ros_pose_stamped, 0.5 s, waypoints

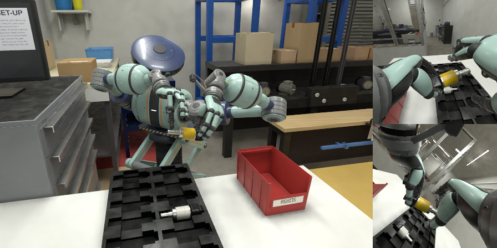R 440 379 283, 45 42 -79, 34 74 58, 88, tips 14 1 124, 22 102 125, 4 106 125, -9 32 71. L 412 442 245, 52 -22 -83, -56 -81 -14, 34, tips 15 -22 124, 23 -71 125, 6 -71 125, -10 -42 56. Camera 1062 827 558, -78 -52 -35, -55 83 -1
right_pose: {position: {x: 0.4405, y: 0.3792, z: 0.2833}, orientation: {x: 0.235, y: 0.916, z: 0.274, w: 0.175}}
right_gripper: {position: 0.0883}
right_thumb: {thumb_x: 0.0141, thumb_y: 0.0006, thumb_z: 0.1240}
right_index: {index_x: 0.0215, index_y: 0.1018, index_z: 0.1255}
right_middle: {middle_x: 0.0038, middle_y: 0.1059, middle_z: 0.1251}
right_ring: {ring_x: -0.0088, ring_y: 0.0316, ring_z: 0.0714}
left_pose: {position: {x: 0.4124, y: 0.4420, z: 0.2450}, orientation: {x: 0.906, y: -0.304, z: 0.293, w: 0.021}}
left_gripper: {position: 0.0338}
left_thumb: {thumb_x: 0.0151, thumb_y: -0.0218, thumb_z: 0.1244}
left_index: {index_x: 0.0233, index_y: -0.0706, index_z: 0.1253}
left_middle: {middle_x: 0.0065, middle_y: -0.0706, middle_z: 0.1253}
left_ring: {ring_x: -0.0103, ring_y: -0.0420, ring_z: 0.0561}

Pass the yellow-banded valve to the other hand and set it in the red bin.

right_pose: {position: {x: 0.4762, y: 0.3285, z: 0.3101}, orientation: {x: 0.236, y: 0.916, z: 0.274, w: 0.175}}
right_gripper: {position: 0.0903}
right_thumb: {thumb_x: 0.0140, thumb_y: -0.0002, thumb_z: 0.1239}
right_index: {index_x: 0.0215, index_y: 0.1057, index_z: 0.1245}
right_middle: {middle_x: 0.0037, middle_y: 0.1061, middle_z: 0.1249}
right_ring: {ring_x: -0.0088, ring_y: 0.0318, ring_z: 0.0715}
left_pose: {position: {x: 0.3534, y: 0.5365, z: 0.2163}, orientation: {x: 0.954, y: -0.213, z: 0.203, w: -0.056}}
left_gripper: {position: 0.0188}
left_thumb: {thumb_x: 0.0192, thumb_y: -0.0617, thumb_z: 0.1085}
left_index: {index_x: 0.0214, index_y: -0.0516, index_z: 0.1193}
left_middle: {middle_x: 0.0054, middle_y: -0.0486, middle_z: 0.1164}
left_ring: {ring_x: -0.0103, ring_y: -0.0421, ring_z: 0.0560}
